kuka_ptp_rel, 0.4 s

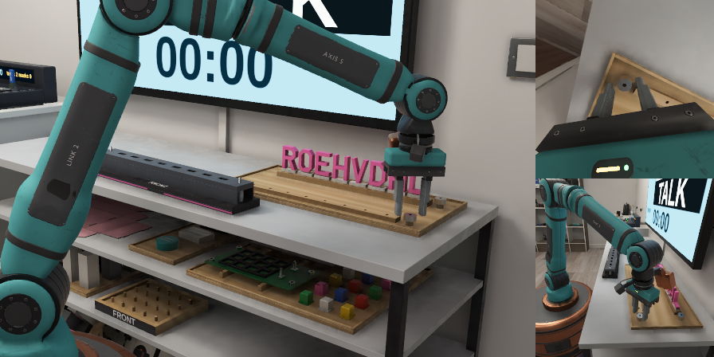R joints 16 17 95 0 67 -85, 778 -210 42, 0 0 -100, -93 37 0, 38. Base. Camera 14 -1197 416, 40 88 -25, 91 -41 3

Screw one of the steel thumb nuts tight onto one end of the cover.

PTP_REL {A1 0.04, A2 0.15, A3 0.45, A4 0.00, A5 -0.62, A6 -0.05}
